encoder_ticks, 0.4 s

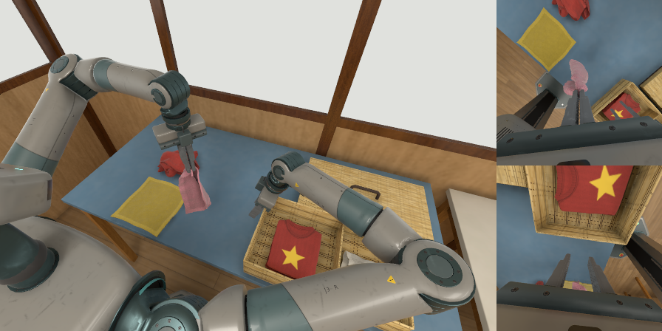R joints 108 61 -105 126 -74 69 -28, 479 -231 986, 1 32 -95, -100 0 -1, 44. L joints 115 15 -83 110 117 -94 -30, 444 -18 1143, 0 0 -100, 80 -60 0, 4. Torso joints 671. Base. Camera 63 -366 1658, 64 26 -72, 38 -93 1
3280,2745,856,3485,1208,2833,1728,44,3353,2220,1102,3297,3379,981,1706,4,671,0,0,2048

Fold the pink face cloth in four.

3259,2747,871,3482,1226,2786,1715,47,3384,2244,1063,3296,3398,1006,1896,0,670,0,0,2048
